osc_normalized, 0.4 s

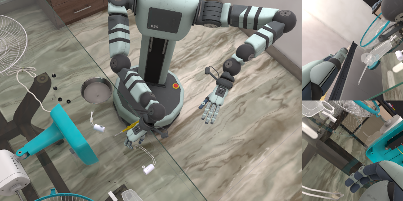R 632 -33 34, 9 6 -99, 54 -84 0, 30, tips 13 18 104, 20 61 105, 5 61 105, -8 34 55. L 512 235 202, 38 -9 -92, -87 30 -39, 25, tips 47 -87 62, 22 -120 81, 4 -129 86, -15 -122 82. Camera 1059 -27 1133, -51 3 -86, -13 99 11

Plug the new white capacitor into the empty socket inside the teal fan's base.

[0.016, -0.009, 0.065, 0.018, -0.028, 0.248, 0.22, 0.000, 0.000, 0.000, 0.000, 0.000, 0.000, 0.000, 0.000, 0.000, 0.000, 0.000, 0.000, 0.000, 0.000, 0.000, 0.000, 0.000, 0.000, 0.39, 0.000, 0.000, 0.000, 0.000, 0.000, 0.000, 0.000, 0.000, 0.000, 0.000, 0.000, 0.000]
